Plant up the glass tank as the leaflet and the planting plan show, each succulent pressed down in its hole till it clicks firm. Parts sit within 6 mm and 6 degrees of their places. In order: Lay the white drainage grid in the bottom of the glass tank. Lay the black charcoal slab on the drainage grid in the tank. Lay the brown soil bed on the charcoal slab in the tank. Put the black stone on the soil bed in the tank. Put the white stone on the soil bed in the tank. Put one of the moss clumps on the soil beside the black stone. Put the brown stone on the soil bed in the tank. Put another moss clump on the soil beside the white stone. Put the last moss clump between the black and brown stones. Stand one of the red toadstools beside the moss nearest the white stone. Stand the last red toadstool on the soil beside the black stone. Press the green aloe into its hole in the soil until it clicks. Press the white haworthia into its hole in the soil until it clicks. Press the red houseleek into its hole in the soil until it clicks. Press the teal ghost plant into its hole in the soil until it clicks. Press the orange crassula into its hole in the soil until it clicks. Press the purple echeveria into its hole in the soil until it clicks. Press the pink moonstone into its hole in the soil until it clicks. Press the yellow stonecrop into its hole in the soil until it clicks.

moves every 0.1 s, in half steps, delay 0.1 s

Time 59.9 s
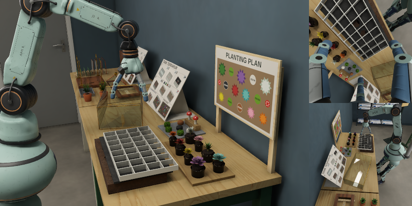C518 R469585548500600500436501577142t500418647i571541647m429541647e387496550

hold
E510500
E533501
E559501
E574501
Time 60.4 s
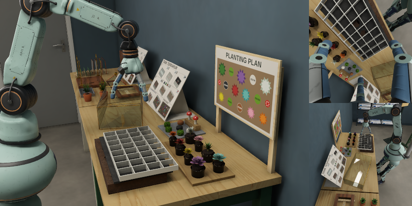C518 R469585548500600500436501577142t500418647i571541647m429541647e387496550

E566501
hold
hold
hold
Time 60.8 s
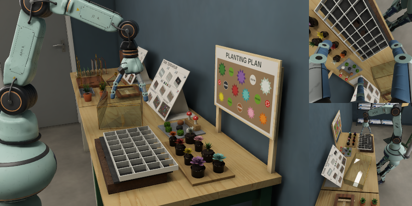C518 R469585548500600500436501577142t500418647i571541647m429541647e387496550

hold
hold
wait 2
R500496500
R502482501e500482500
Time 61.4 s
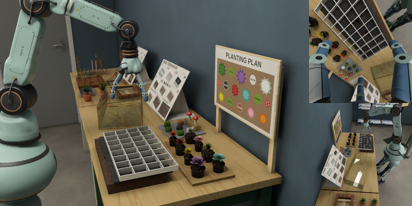C518 R469585548500600500436501577142t500418647i571541647m429541647e387496550

R503464502501500498500e501460498
R505454503e502446497
R502464504e505448496
R498478499499500502500e505464499
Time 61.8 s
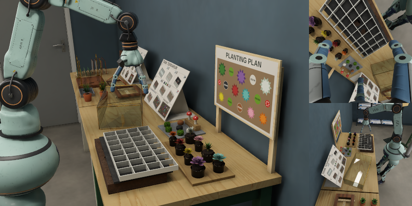C518 R469577548501600500436501577142t500418647i571541647m429541647e387489550

R495494497
R493504496499500502500
hold
hold
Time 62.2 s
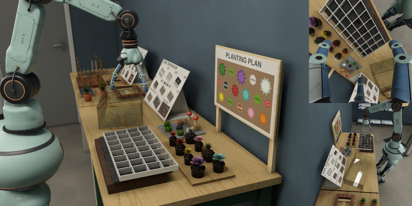C518 R468576548500600500436500577142t500418647i571541647m429541647e388484550

R503498502
B501500499
B505499490
B512498474
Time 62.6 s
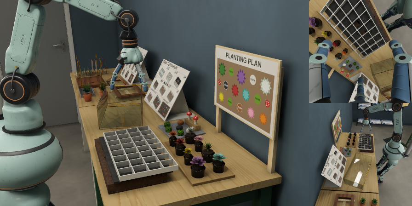C518 R469576548500600500436501577142t500418647i571541647m429541647e387484550

B520497458
B527496444
B531495436
B532495432
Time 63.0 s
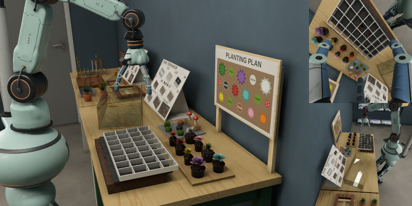C518 R476576537501600500448501585142t500418647i571541647m429541647e394484550

B531495433
B528495439
B524496450
B518498463
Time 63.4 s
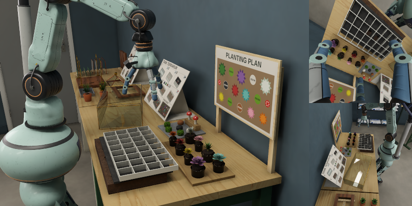C518 R484576521500600500465500594142t500418647i571541647m429541647e406484550

B509499480
hold
hold
hold
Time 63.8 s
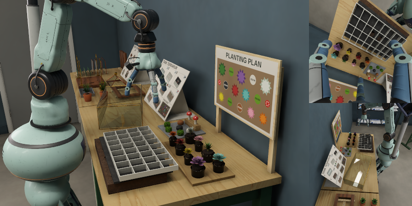C518 R485576517500600500470500595142t500418647i571541647m429541647e411484549

hold
hold
hold
hold
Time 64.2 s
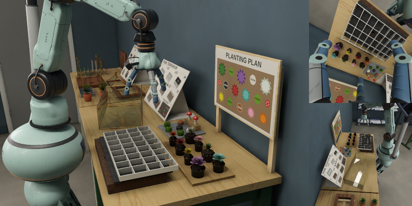C518 R485576517500600499470501595142t500418647i571541647m429541647e410484549

R491498519t500501500i499500500m501500500
R484498538t500506502i492495503m508495503
R480506549t500504500i496498500m504498500
R479518553t500508502i490494503m510494503
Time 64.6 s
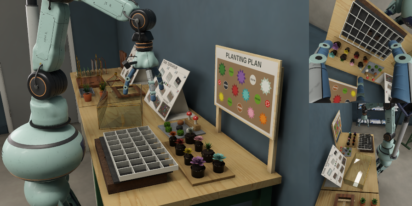C518 R483576522500600499470501595140t500421648i567539648m433539648e408484551

R480528551t500518503i477486504m523486504
R480536547t500502499i499500498m501500498
R481544543t500498498i504502497m496502497
R484548538t500494497i509505496m491505496
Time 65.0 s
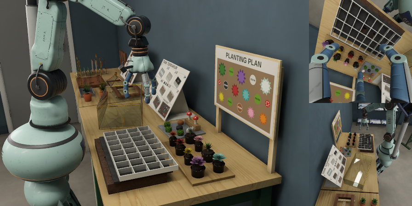C518 R478582533500600499470501595114t500432649i555532650m445532650e404482554

R487552532502502500500t500501499i502501498m498501498
R487556528t500506499i498499499m502499499
R490558525t500506499i497499499m503499499
R491560521t500506500i497498500m503498500
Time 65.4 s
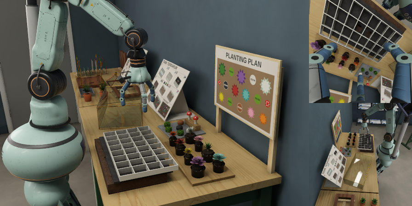C518 R476594540500600500470500596121t500431647i560534647m440534647e405483555

R493560517t500503500i496498500m504498500
R494560513i496497500m504497500
R494562511t500501500i496498500m504498500
R496564510t500507500i496498500m504498500
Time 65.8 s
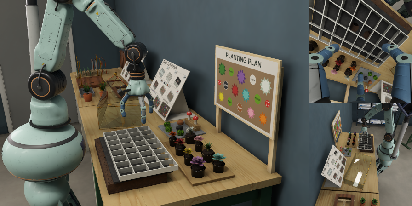C518 R474608543500600500470500595112t500436647i555532647m445532647e412485555

R497564508500502500500t500498500i496498500m504498500
R497562504t500496500i496498500m504498500
R498556502i496497500m504497500
R500544502t500504500i496498500m504498500
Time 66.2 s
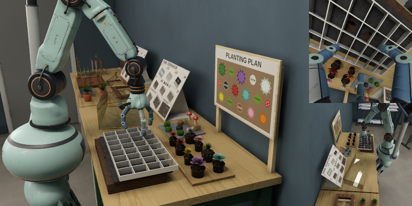C518 R473621545500600500471500596106t500435647i551530647m449530647e422489553

R500524502t500519500i482489499m518489499
Rt500508500i498499500m502499500
Rt500504500
Rt500498500i502501500m498501500
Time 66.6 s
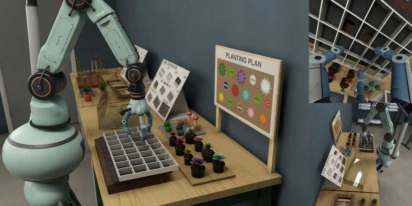C518 R473626545500600500471500596084t500446647i542524647m458524647e427491553

R500504498i504502500m496502500
R500520500
R498538500i503502500m497502500
R498542500
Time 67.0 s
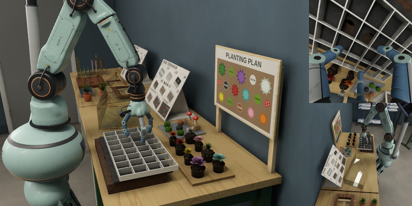C518 R473629545500600500471500596093t500445647i547527647m453527647e428492553

R500540500
R500536500
R500530500498500498500
R500516500
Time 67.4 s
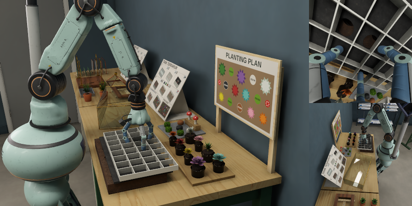C518 R473637545500600500471500596094t500445647i547527647m453527647e436497552

hold
R500500500
Rt500512500i490494500m510494500
hold
Rt500511500i490494500m510494500
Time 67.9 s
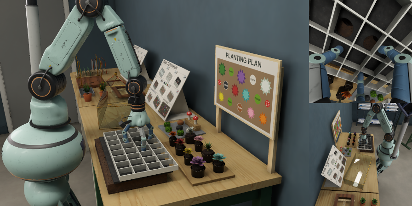C518 R473639545501600500471501596091t500447647i546527647m454527647e437498552

Rt500512500i490494500m510494500
Rt500511500i490494500m510494500
Rt500505499i495497499m505496499
Rt500513496i486490496m513490496
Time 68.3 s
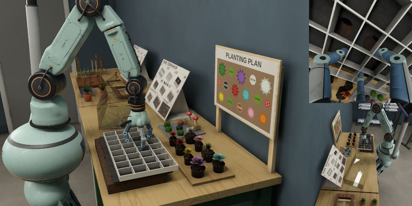C518 R473638545501600500471501596068t500458648i535521647m465522647e437498552

Rt500522492i477484490m523484490
Rt500524492i475483489m524483489
Rt500526492i474482489m526482489
Rm525482490
hold
Rm524481490
R500488500
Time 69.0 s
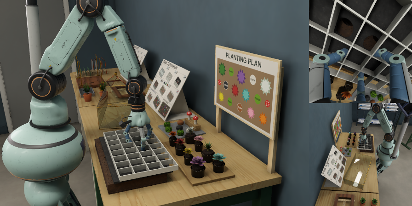C518 R473639545501600499471501596064t500459646i533520646m467521646e437498552

R500468500
R498454500i475481489
R498446500
R499444506
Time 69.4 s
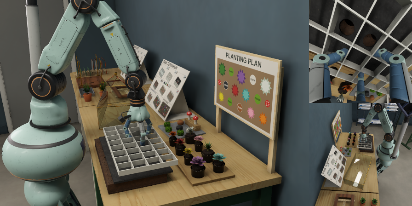C518 R473632545501600500471501596064t500459646i533520646m467521646e432494552

R499446516i476480489m524480490
R494452538500502502500
R490458563500504500500
R487466583500506500500
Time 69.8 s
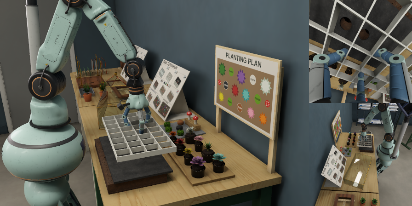C518 R472621551501600500472501596064t500458647i533520646m467521646e422489555

R483476591500506502500
R483482594502506502500
R483486594502504500500m523480490
R482488598502504500500
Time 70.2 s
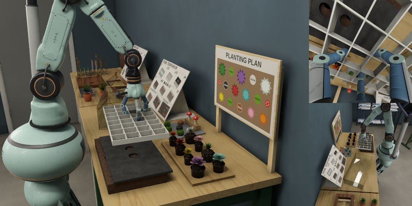C518 R469616570501600500476501597064t500458647i533520646m467520646e415486562

R482490598500506500500i477480489m522479490
R482492598500506500500
R482494596502506500500
R482496596502506502500
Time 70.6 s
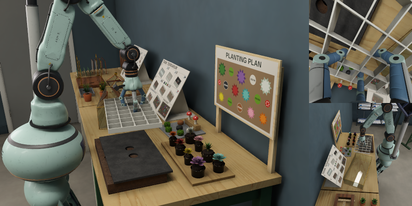C518 R465614591501600499480501598064t500458647i533520646m466520646e413486568

R484496597502504502500i478480490
R484498597502504500500
R482500598502506500500
R482500598502506500500
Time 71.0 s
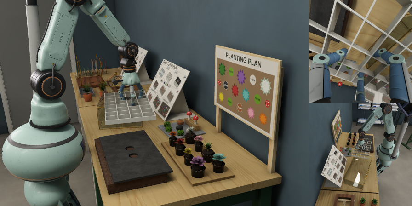C518 R461613612501600499484501599064t500458647i533519646m466520646e413487575

R482500596502506502500
R483500594502506502500
R482502596500506500500i479479490m521480491
R482502596500504500500
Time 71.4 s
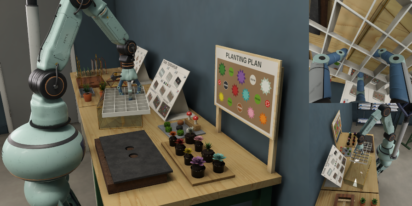C518 R457613632501600500489501599064t500458647i533519646m466520646e415490585

R482502596502504500500
R482504596502504500500
R483504594500506500500
R485506591502506500500
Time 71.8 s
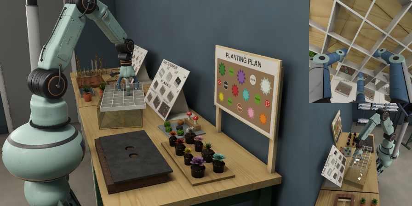C518 R453614653501600499492501600064t500457647i533519646m467519646e416496596

R485506581502504500500
R487506565i480480491m520480491
R492506549500502500500
R495504530
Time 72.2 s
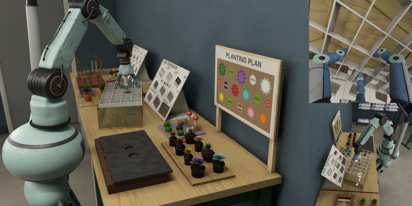C518 R450615669501600500495500600064t500457647i533519646m467519646e417502607

R498502512
hold
hold
hold
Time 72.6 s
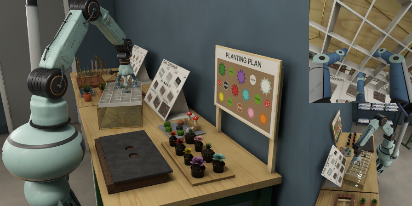C518 R450616672501600500496500600064t500457647i533519646m467519646e417504609

R496502499500500502500i481479491m519479492
R494504499
R492506499498500502500
R492508499
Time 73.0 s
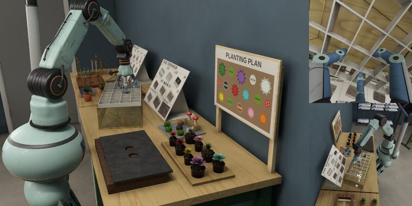C518 R449616672501600500496500600064t500457647i533518646m467519646e417504609

R494510499
R498510498498500500500
R500510498
R500510500m517479492
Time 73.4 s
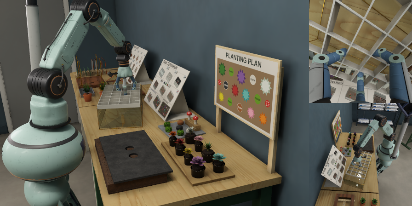C518 R448619672501600498496502600064t500457647i533518646m467519646e417505610

R500510500
R500508500
R500506500i482479492
hold
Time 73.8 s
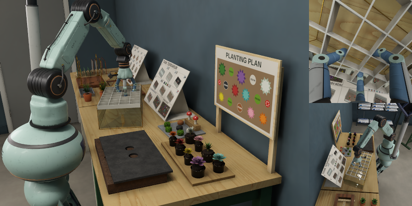C518 R448621672501600498496502600064t500457647i533518646m466518646e417506611

hold
hold
R500486500
R500474500
R500470500
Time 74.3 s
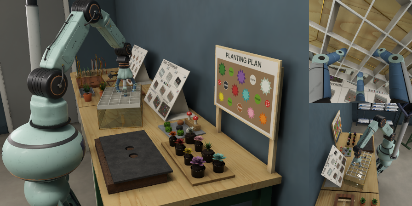C518 R448620672500600497496503600064t500456647i533518646m466518646e417506611

R500472498
R500482500
hold
hold
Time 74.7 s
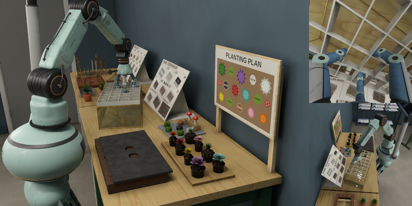C518 R448615672501600498496502600064t500456647i533518646m466518646e416504609

hold
R500502500
R500506500
R500508500502500502500
R500510500
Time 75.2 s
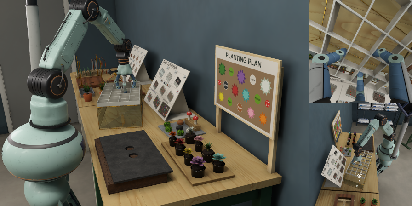C518 R448616672501600498496502600064t500456647i533518646m466518646e416504609

R500510500
R500510500
R498510500
R498512500
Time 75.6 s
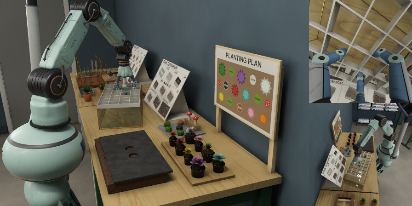C518 R448618672500600499496501600064t500456647i533518646m466518646e417505610

R500510500
R500510500
R500508500
hold
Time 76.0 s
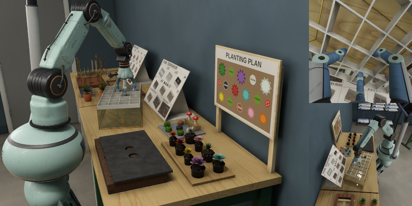C518 R448620672500600499496501600064t500456647i533518647m466518646e417506611

R500502500
hold
hold
R500486500
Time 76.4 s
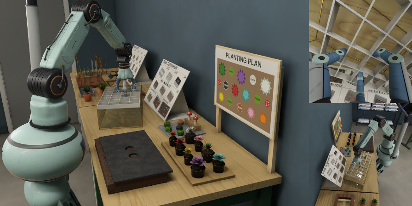C518 R448621672500600498496502600064t500456647i533518647m466518646e417506612

R500474500
R500470500
R500472500502500500500
R500482500
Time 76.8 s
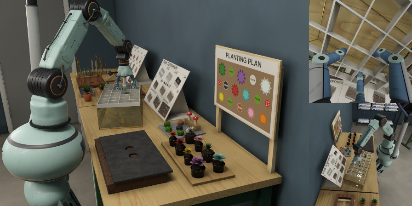C518 R448616672500600499496501600064t500456647i533518647m466518646e417504610

hold
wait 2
R500502500
R500506500
R500510500
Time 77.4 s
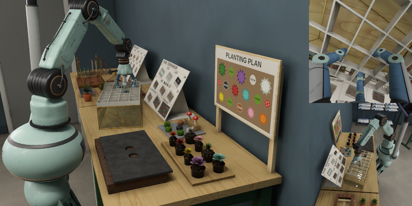C518 R448615672500600500496500600064t500456647i533518647m466518646e416504609

R500510500
R500510500
R500510500
R500510500
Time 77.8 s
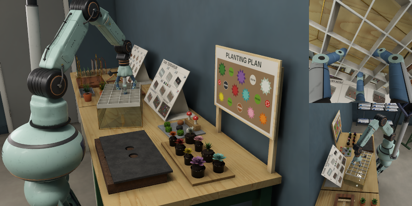C518 R448617672500600500496500600064t500456647i533518647m466518646e417505610

R500510500
R500510500
R500510500
R500508500
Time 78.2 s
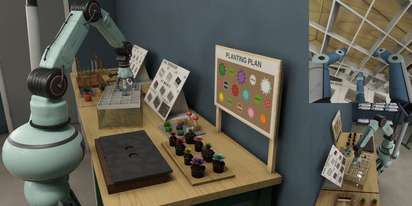C518 R448620672500600499496501600064t500456647i533518647m466518646e417506611

hold
R500498500
hold
hold
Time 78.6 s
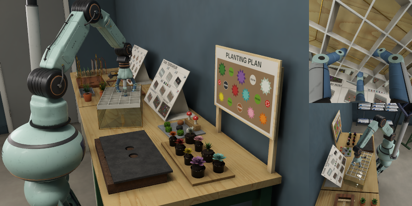C518 R448621672500600498496502600064t500456647i533518647m466518646e417506611

hold
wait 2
R500486500
R498472500
R498468500
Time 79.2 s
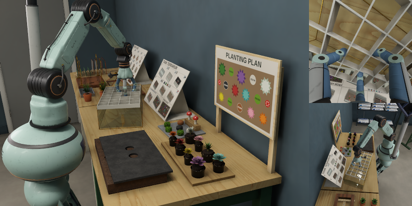C518 R448620672500600499496501600064t500456647i533518647m466518646e417506611

R500472498
R500484500
hold
hold
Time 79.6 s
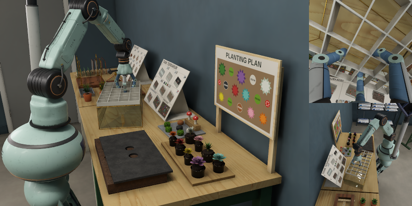C518 R448614672500600500496500600064t500456647i533518647m466518646e416503609

hold
R499500516
R499502532
R499504542
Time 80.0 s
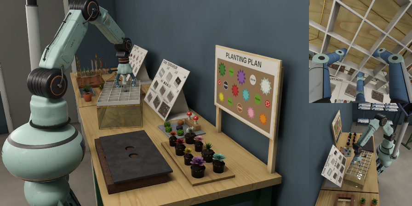C518 R448614674500600500496500600064t500456647i533518647m466518646e416504609

R499502542
R498502536
R497502530
R497500516
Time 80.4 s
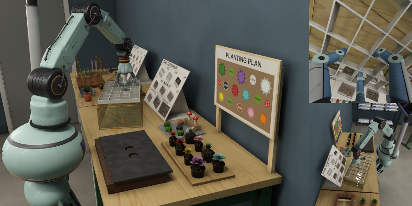C518 R447615683500600499496501600064t500456647i533518647m466518646e416509615

hold
hold
hold
R500500500
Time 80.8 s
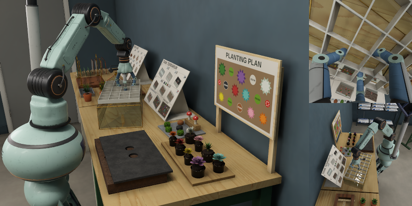C518 R447615684500600500496500600064t500456647i533518647m466518646e416510616

R502504500
R502508500
R502510500
R500510498
